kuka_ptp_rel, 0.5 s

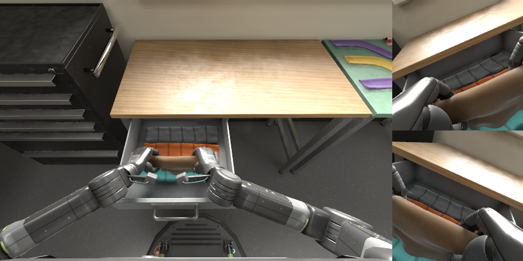R joints 21 26 -66 122 -12 -74 78, 352 5 723, 13 30 -94, 99 0 14, 18, tips 15 30 124, 21 64 125, 4 63 125, -13 61 122, -28 61 109. L joints 5 50 -45 130 -1 -55 73, 352 141 724, 13 -31 -94, -99 -1 -14, 17, tips 15 -32 123, 21 -63 125, 4 -65 124, -12 -61 122, -28 -63 109. Torso joints 246. Base. Head 0 52. Camera 105 1 1322, 55 0 -84, 0 -100 0

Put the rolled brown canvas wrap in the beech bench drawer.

R: PTP_REL {A1 -0.33, A2 -0.30, A3 0.36, A4 0.24, A5 3.12, A6 -1.84, A7 -0.73}
R: GRIP(3.8)
L: PTP_REL {A1 0.76, A2 0.65, A3 -0.61, A4 0.15, A5 4.27, A6 -1.41, A7 -0.85}
L: GRIP(1.8)
